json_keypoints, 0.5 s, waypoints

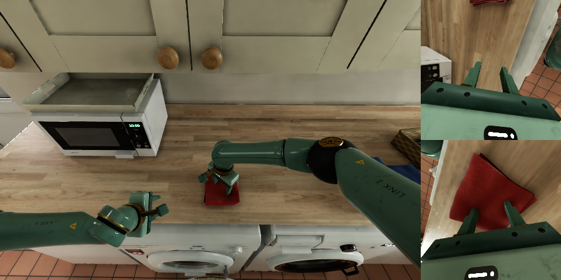R 459 -45 944, 0 -1 -100, 69 72 0, 58. L 346 182 1014, 56 -15 -81, -82 0 -57, 43. Base. Head 0 46. Camera 99 0 1583, 70 0 -72, 0 -100 0
{"right": {"points": [458.7, -44.5, 1064.1, 432.0, -73.4, 944.2, 486.1, -16.9, 944.1]}, "left": {"points": [278.8, 199.8, 1111.5, 320.2, 181.8, 995.9, 372.0, 181.7, 1031.7]}, "base": [0.0, 0.0, 0.000], "head": [0.001, 0.799]}

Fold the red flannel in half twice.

{"right": {"points": [457.6, -44.7, 1062.2, 422.5, -62.5, 942.2, 492.9, -28.2, 942.1]}}
